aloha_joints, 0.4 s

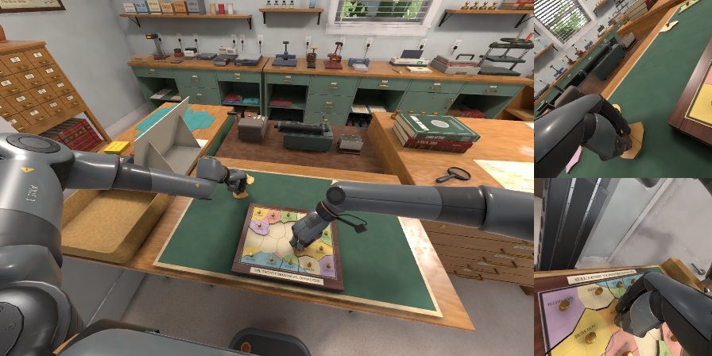R joints 74 61 -91 115 120 -49 -75, 406 -66 869, -1 3 -100, -55 83 3, 2, tips 17 38 123, 24 57 124, 6 56 124, -14 43 56. L joints 77 67 -111 101 39 -19 66, 616 207 856, 0 1 -100, -91 42 0, 2, tips 17 -36 123, 24 -56 125, 6 -52 123, -13 -40 60. Torso joints 683. Base. Camera 130 13 1441, 70 11 -71, 15 -99 0
[1.338, 1.177, -1.937, 1.760, 0.675, -0.340, 1.148, 0.02, 0.017, -0.036, 0.123, 0.024, -0.056, 0.125, 0.006, -0.052, 0.123, -0.013, -0.040, 0.060, 1.284, 1.059, -1.585, 2.006, 2.098, -0.856, -1.306, 0.02, 0.017, 0.038, 0.123, 0.024, 0.057, 0.124, 0.006, 0.056, 0.124, -0.014, 0.043, 0.056, 0.683, 0.000, 0.000, 0.000]

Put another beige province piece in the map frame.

[1.381, 1.200, -1.953, 1.795, 0.717, -0.353, 1.124, 0.00, 0.018, -0.046, 0.120, 0.023, -0.049, 0.122, 0.006, -0.049, 0.122, -0.013, -0.041, 0.058, 1.283, 1.055, -1.585, 2.002, 2.097, -0.857, -1.305, 0.08, 0.017, 0.035, 0.123, 0.024, 0.060, 0.124, 0.006, 0.059, 0.124, -0.013, 0.043, 0.056, 0.683, 0.000, 0.000, 0.000]
